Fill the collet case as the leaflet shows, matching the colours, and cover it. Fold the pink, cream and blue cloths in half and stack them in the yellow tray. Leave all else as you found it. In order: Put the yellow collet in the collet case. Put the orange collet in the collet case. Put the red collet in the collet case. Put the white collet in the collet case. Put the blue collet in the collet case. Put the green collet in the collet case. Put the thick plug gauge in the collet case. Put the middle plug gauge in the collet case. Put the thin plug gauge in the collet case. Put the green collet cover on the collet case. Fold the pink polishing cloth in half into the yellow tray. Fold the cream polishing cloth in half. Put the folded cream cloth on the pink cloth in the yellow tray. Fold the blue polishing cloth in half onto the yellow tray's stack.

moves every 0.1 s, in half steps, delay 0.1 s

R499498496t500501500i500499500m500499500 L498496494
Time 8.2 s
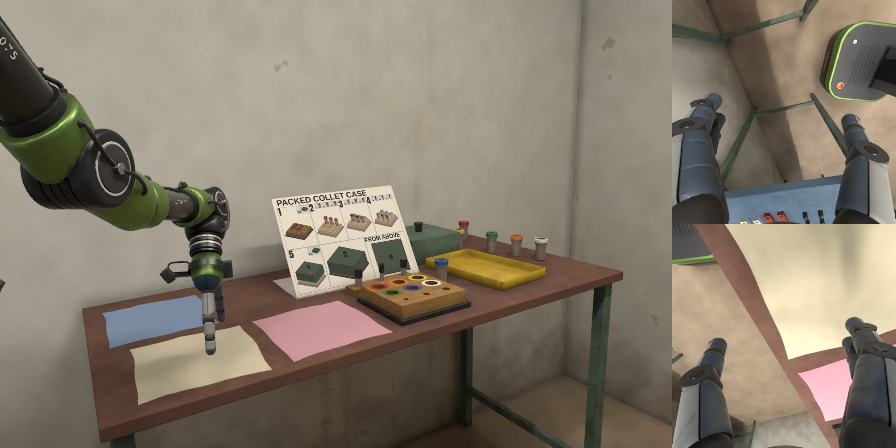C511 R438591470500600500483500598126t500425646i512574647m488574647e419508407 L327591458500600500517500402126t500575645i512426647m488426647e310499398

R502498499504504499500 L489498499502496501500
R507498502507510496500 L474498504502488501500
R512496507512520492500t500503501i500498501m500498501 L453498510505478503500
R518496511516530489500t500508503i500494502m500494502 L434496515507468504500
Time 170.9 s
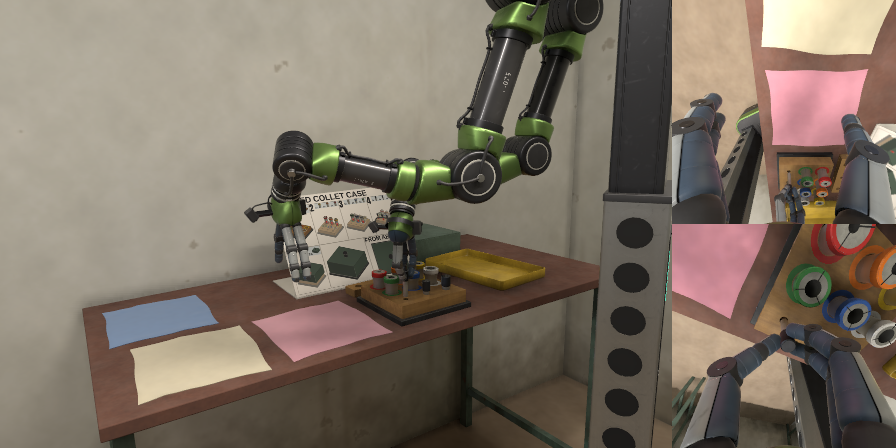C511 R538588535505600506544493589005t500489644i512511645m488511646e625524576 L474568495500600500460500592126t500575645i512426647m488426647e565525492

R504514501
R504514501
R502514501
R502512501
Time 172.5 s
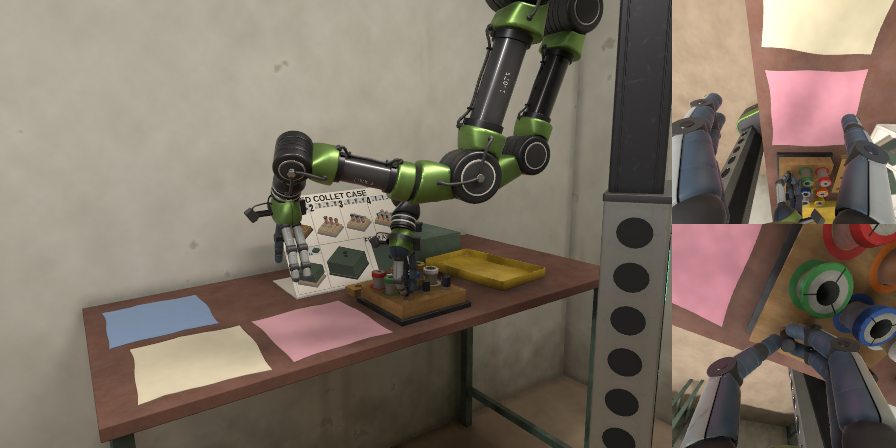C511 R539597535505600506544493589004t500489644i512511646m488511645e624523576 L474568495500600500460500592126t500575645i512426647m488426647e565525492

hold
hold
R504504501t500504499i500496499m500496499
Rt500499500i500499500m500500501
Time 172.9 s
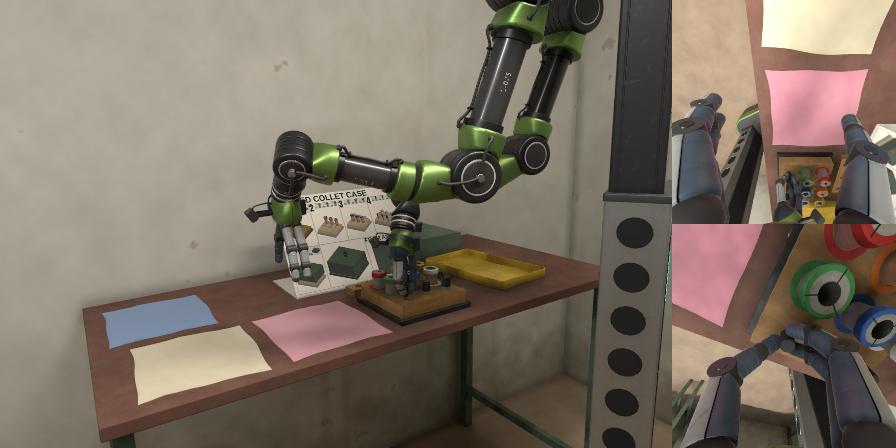C511 R538598535505600506544493589004t500489644i512511646m488511645e623523576 L474568495500600500460500592126t500575645i512426647m488426647e565525492

Rt500498500i500502500m500502500
Rt500497500i500503500m500503500
Rt500497500i500504500m500504500
R502498501t500495500i500507500m500506500
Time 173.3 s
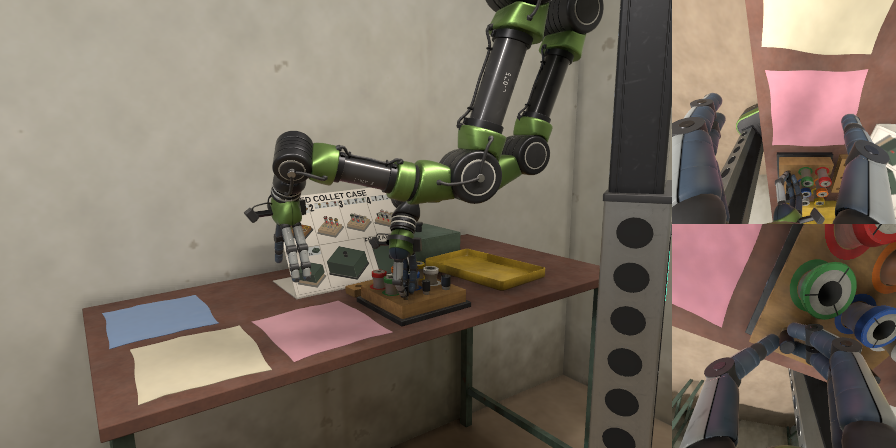C511 R539598535505600506544493589010t500486644i512513646m488513646e623523576 L474568495500600500460500592126t500575645i512426647m488426647e565525492

R502498501t500494501m500506500
hold
Rt500497501i500503501m500502501
Rt500498501m500501501
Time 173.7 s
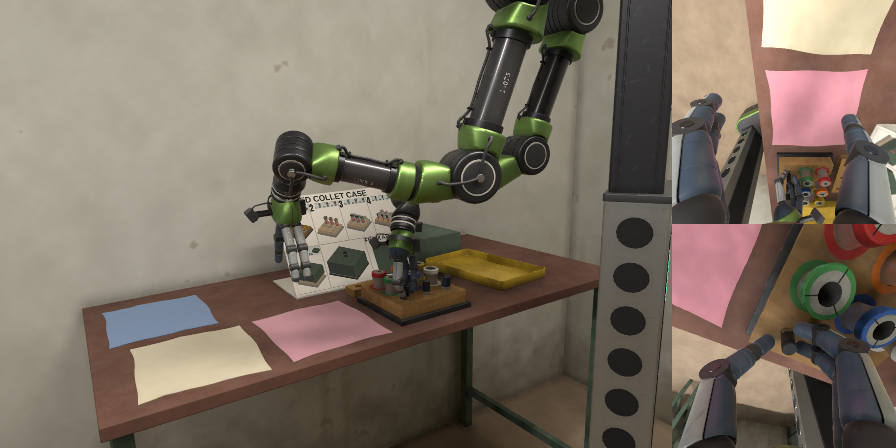C511 R539598535505600505544493589022t500480645i512519646m488519646e623523576 L474568495500600500460500592126t500575645i512426647m488426647e565525492

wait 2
R502476501497500503500
R505452503495500506500t500499500m500501500
R509424516492500509500
R516414535490502509500t500498500i500502500m500502500
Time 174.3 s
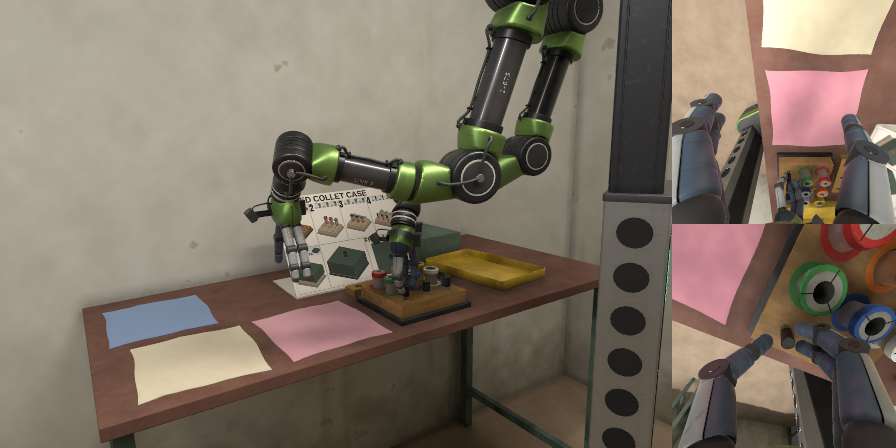C511 R539594535503600504544495589024t500479646i512520647m488520647e625524577 L473568495500600500460500592126t500575645i512426647m488426647e565525492

R527428565493504506500
R538452593497508503500t500498500i500503500m500503500
R545474612499508502500t500498500m500502500
R548484619500510500500t500497500i500502500m500503500
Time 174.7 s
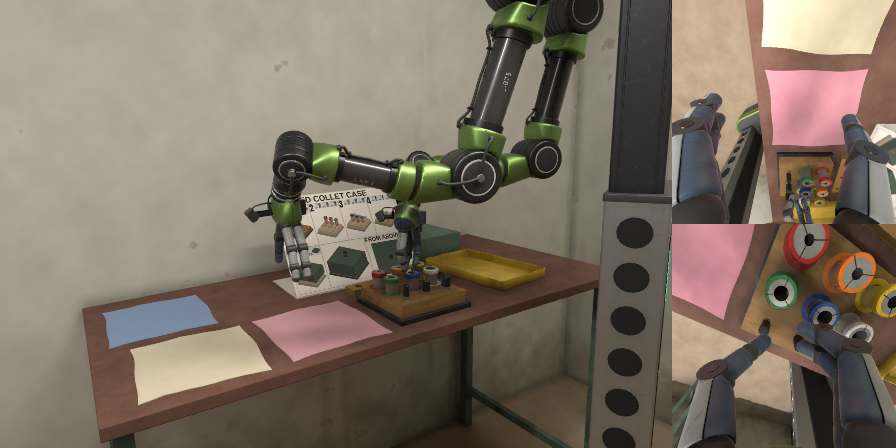C511 R542583546500600500547500588028t500477646i512522647m488522647e634526581 L474568495500600500460500592126t500575645i512426647m488426647e565525492

R550488621500510500500t500498500i500502500
R550488621502510499500t500497500i500503500m500503500
R550488621502510499500i500502500m500502500
R548488621502510499500t500498500i500503500m500502500
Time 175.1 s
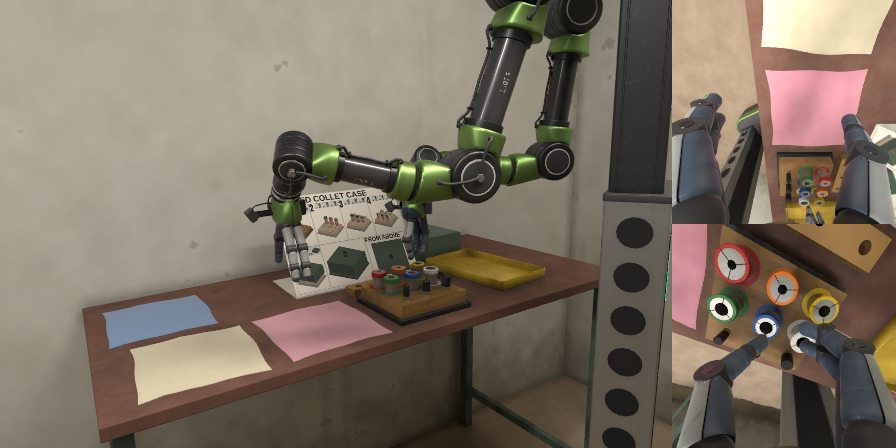C511 R550581565499600500552501586034t500474646i512525647m488525647e645528586 L474568495500600500460500592126t500575645i512426647m488426647e565525492

R548488621502510499500
R550488621502510499500t500498500i500503500m500503500
R550488621502510499500t500498500m500502500
R548488621502508499500t500497500i500502500m500503500
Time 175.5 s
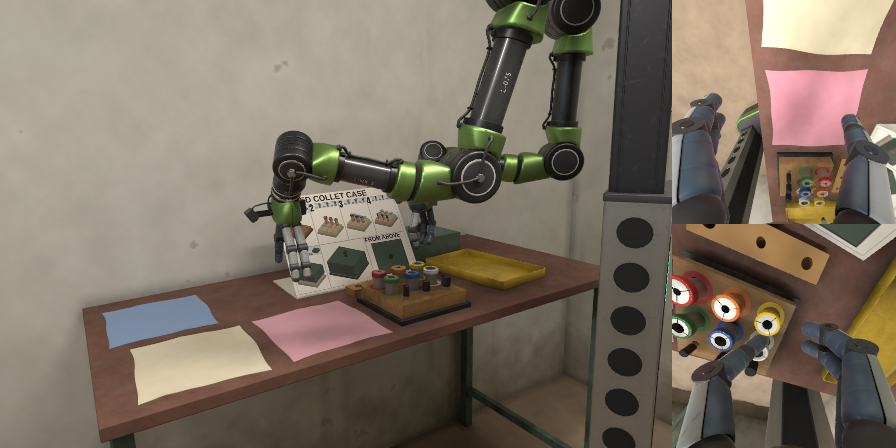C511 R557579585499600500556500583039t500472646i512528647m488527647e653529587 L474568495500600500460500592126t500575645i512426647m488426647e565525492

R546490622500508500500
R544490622502510499500t500498500i500502500m500502500
R541490624502510499500
R537490625502510499500t500498500i500502500m500501500
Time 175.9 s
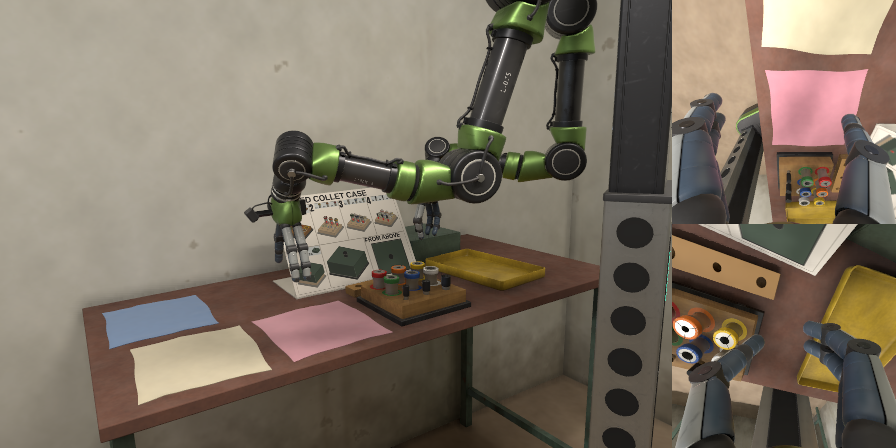C511 R565578604499600500560501580043t500469646i512530647m488530647e656529587 L474568495500600500460500592126t500575645i512426647m488426647e565525492

R533492628502510499500t500499500
R530492629501510498500t500499500m500501500
R526494630501510498500
R521494629502508499500
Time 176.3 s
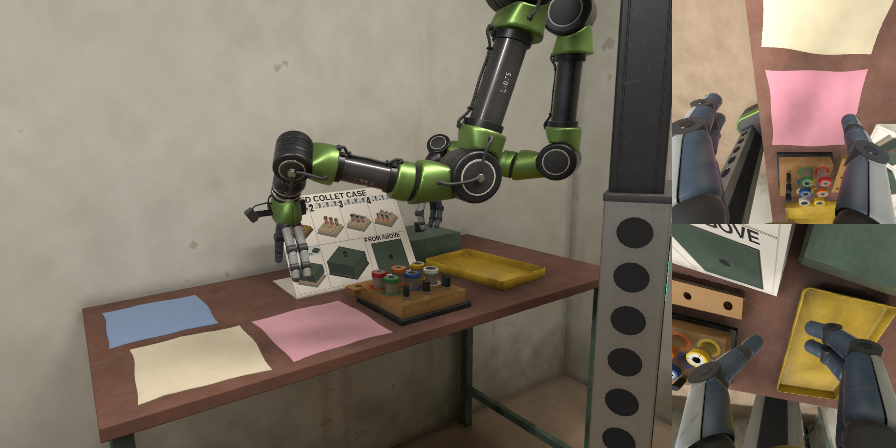C511 R570577624499600500565501576046t500468646i512531647m488531647e653529588 L474568495500600500460500592126t500575645i512426647m488426647e565525492

R519496630502508499500
R515494629502508499500t500499500i500501500m500501500
R513494630502510499500
R511494630502510499500
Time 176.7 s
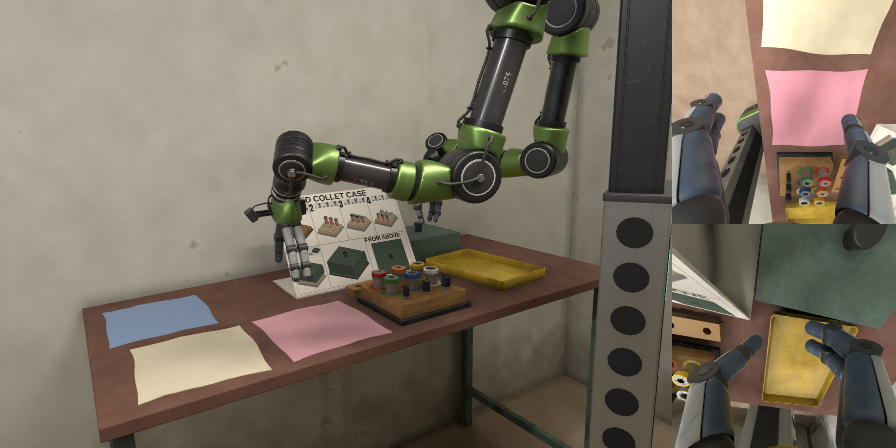C511 R572576645499600500568501573047t500468646i512531647m488531647e646528596 L474568495500600500460500592126t500575645i512426647m488426647e565525492

R505498630500508500500
R497502626500506500500
R486516608
R478530588502504499500
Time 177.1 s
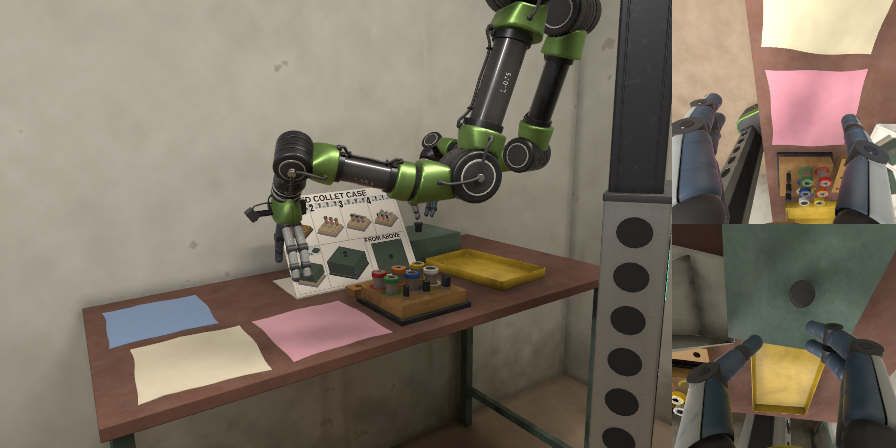C511 R572576666500600499572501570047t500467646i512532647m488531647e638525608 L474568495500600500460500592126t500575645i512426647m488426647e565525492

R481542556502502499500
R490544528
R498542509
R500536500
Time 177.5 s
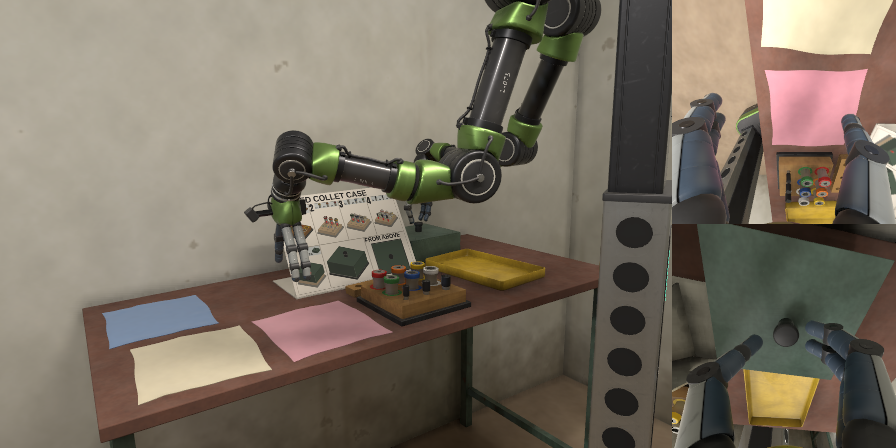C511 R569583675500600499572500569047t500467646i512532647m488531647e633521617 L474568496500600500460500592126t500575645i512426647m488426647e565525492

R501530498
R501522498
R502516499
R502512499
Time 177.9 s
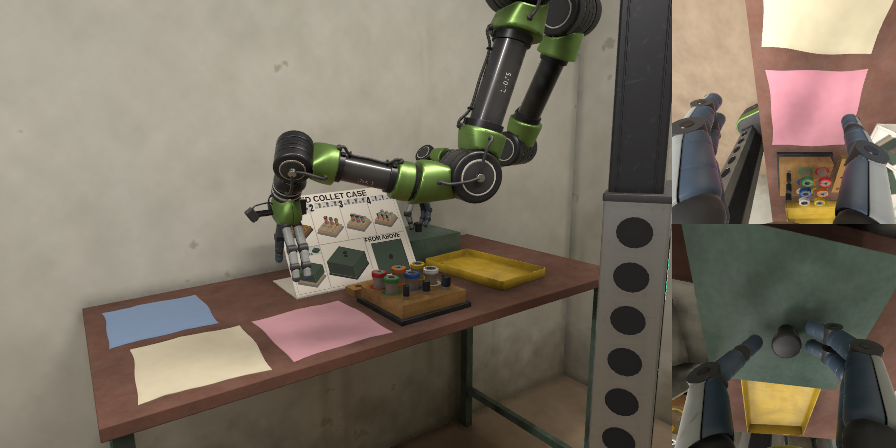C511 R569588675500600500572500569047t500467646i512532647m488531647e632521618 L474568495500600500460500592126t500575645i512426647m488426647e565525492

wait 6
R501500498
hold
hold
R501498498t500502500i500498500m500498500
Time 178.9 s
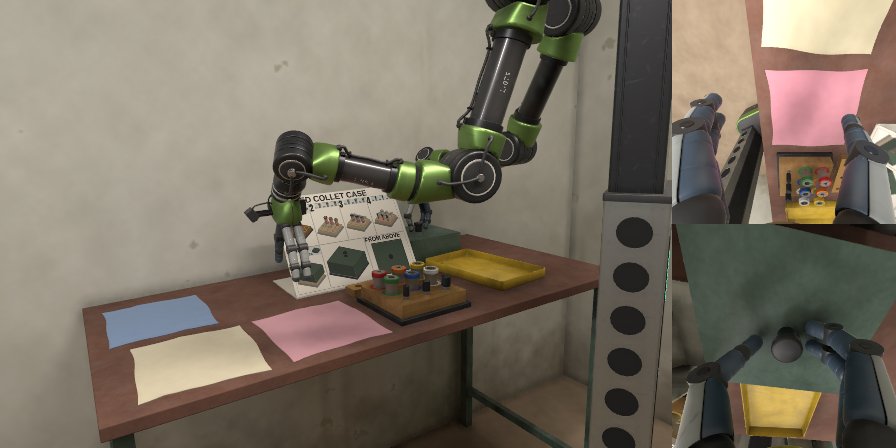C511 R569589675500600500572500569047t500467646i512532647m488531647e632521618 L474568495500600500460500592126t500575645i512426647m488426647e565525492

R503496497t500506499i500495499m500495499
Rt500505500i500494500m500494500
Rt500505500i500495500m500495500
Rt500504500i500495500m500495500
Rt500504499i500497499m500497499
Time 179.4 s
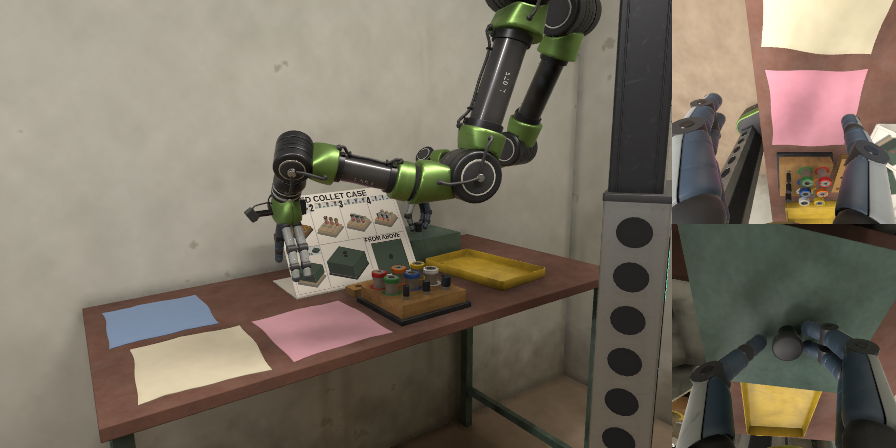C511 R569589675500600500572500569037t500472645i512527647m488526647e633521618 L474568495500600500460500592126t500575645i512426647m488426647e565525492

Rt500510497i500492498m500492498
Rt500501500i500499500m500499500
Rt500505499i500496499m500496499
Rt500498502i500501501m500501501
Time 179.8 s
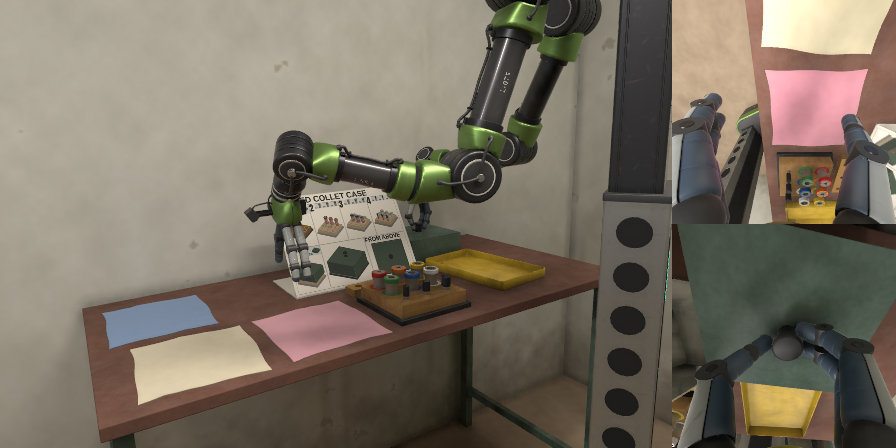C511 R569589675500600500572500569024t500480644i512521646m488521646e633521618 L474568495500600500460500592126t500575645i512426647m488426647e565525492

Rt500505499i500496499m500496499
Rt500499501i500499501m500500501
Rt500504499i500497500m500497500
Rt500507498i500495499m500494499
Rt500513496i500490497m500490497
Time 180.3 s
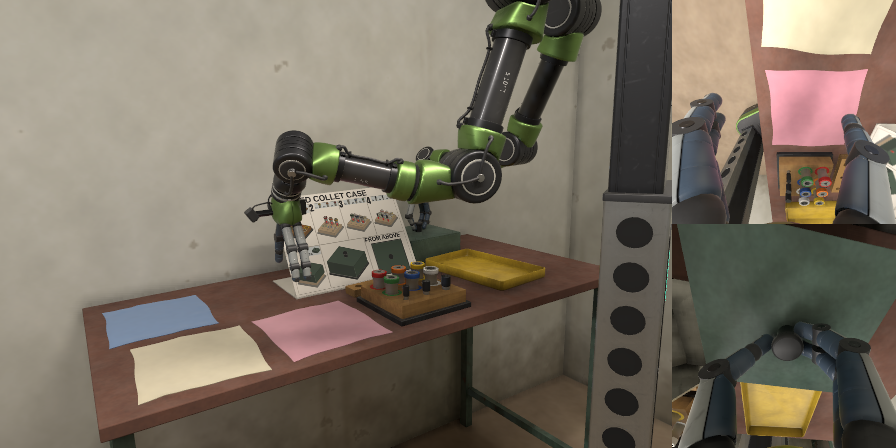C511 R569589675500600500572500569021t500481644i512519646m488519646e633521618 L474568495500600500460500592126t500575645i512426647m488426647e565525492

Rt500510496i500492497
Rt500510496i500491497m500490497
hold
Rm500490497
Rt500510497
Rt500511496i500491497
Rm500489496
Ri500490497
Rt500512495m500488496
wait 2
R502494499
R502490499
R502486499
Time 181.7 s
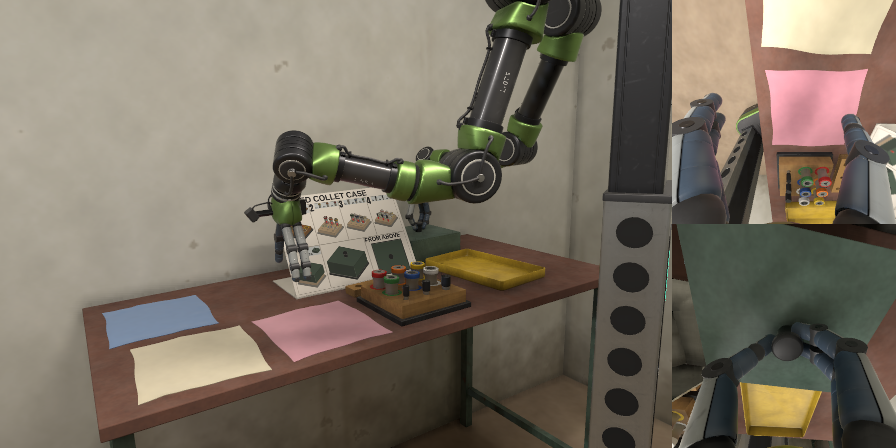C511 R569589675500600500572500569015t500485644i512516646m488517646e633521617 L474568495500600500460500592126t500575645i512426647m488426647e565525492

R502480499
R504476499
R504470499
R506462500
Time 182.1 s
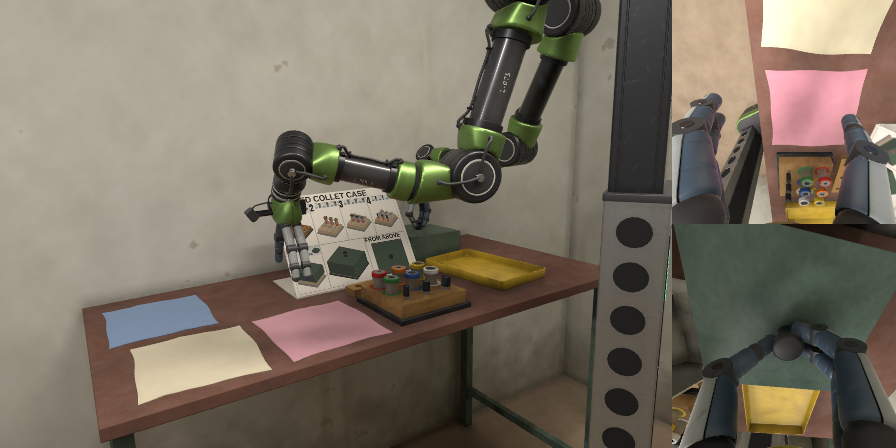C511 R569586675500600500572500569015t500485644i512516646m488517646e633521617 L474568495500600500460500592126t500575645i512426647m488426647e565525492

R507458502
R509460503
R512464505
R511470503
